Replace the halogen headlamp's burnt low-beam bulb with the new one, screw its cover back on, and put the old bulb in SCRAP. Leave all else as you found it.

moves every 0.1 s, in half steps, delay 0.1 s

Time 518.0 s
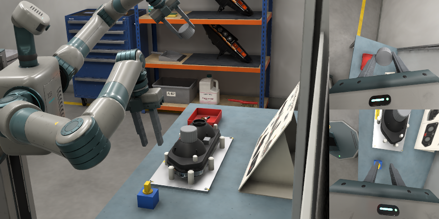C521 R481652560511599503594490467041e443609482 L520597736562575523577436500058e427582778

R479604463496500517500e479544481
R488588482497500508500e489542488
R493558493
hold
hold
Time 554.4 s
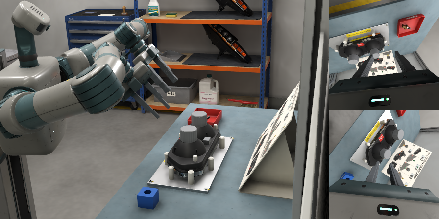C521 R492635599561578517575437520036e455582503 L501635667562578490533486593081e463596757

done
